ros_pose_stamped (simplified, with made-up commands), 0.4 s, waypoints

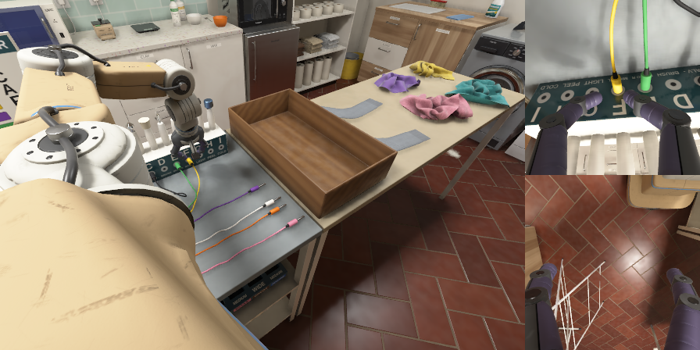R 365 -367 252, 0 0 -100, 0 100 0, 126, tips 0 -74 146, 0 74 147. L 228 712 81, 5 40 -91, -99 12 0, 24, tips 0 21 146, 0 -20 146. Base. Head 55 44. Camera 65 69 590, 41 59 -70, 82 -57 0
right_pose: {position: {x: 0.3648, y: -0.3671, z: 0.2521}, orientation: {x: 0.000, y: -1.000, z: 0.001, w: 0.001}}
right_gripper: {position: 0.1261}
right_thumb: {thumb_x: 0.0000, thumb_y: -0.0744, thumb_z: 0.1461}
right_index: {index_x: 0.0000, index_y: 0.0736, index_z: 0.1467}
left_pose: {position: {x: 0.2276, y: 0.7121, z: 0.0813}, orientation: {x: -0.648, y: 0.733, z: 0.137, w: 0.156}}
left_gripper: {position: 0.0242}
left_thumb: {thumb_x: 0.0000, thumb_y: 0.0209, thumb_z: 0.1461}
left_index: {index_x: 0.0000, index_y: -0.0199, index_z: 0.1462}
base: {forward: 0.0000, left: 0.0000, turn_left: 0.000}
head: {pan: 0.961, tilt: 0.767}

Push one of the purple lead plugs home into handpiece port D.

right_pose: {position: {x: 0.3650, y: -0.3670, z: 0.2521}, orientation: {x: 0.000, y: -1.000, z: 0.001, w: 0.001}}
left_pose: {position: {x: 0.2558, y: 0.6555, z: 0.0948}, orientation: {x: -0.475, y: 0.853, z: 0.106, w: 0.186}}
left_gripper: {position: 0.0239}
left_thumb: {thumb_x: 0.0000, thumb_y: 0.0210, thumb_z: 0.1461}
left_index: {index_x: 0.0000, index_y: -0.0201, index_z: 0.1461}
base: {forward: 0.0003, left: 0.0000, turn_left: 0.000}
head: {pan: 0.959, tilt: 0.767}
